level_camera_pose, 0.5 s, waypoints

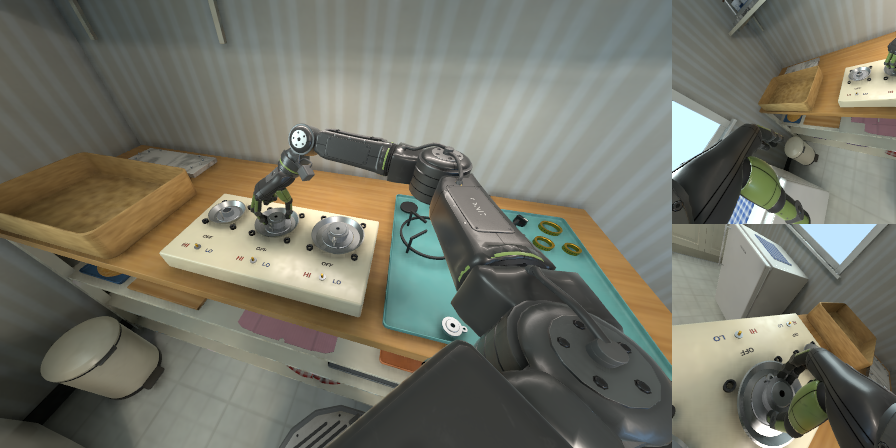R -165 404 462, 0 100 -2, -97 -1 -25, 44, tips 15 16 125, 24 75 125, 6 74 125, -10 43 56, -22 42 51. L -478 73 -45, 0 100 0, 52 0 -85, 96, tips 15 12 123, 21 -106 124, 4 -106 125, -13 -107 122, -28 -104 102. Base. Head -32 43. Camera 1361, 0 68 73, 100 0 0
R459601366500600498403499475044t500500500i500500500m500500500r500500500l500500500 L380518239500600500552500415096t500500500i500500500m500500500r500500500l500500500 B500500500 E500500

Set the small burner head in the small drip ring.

R466594358500600498403499475056t500495500i500508500m500508500r500498506l500498505
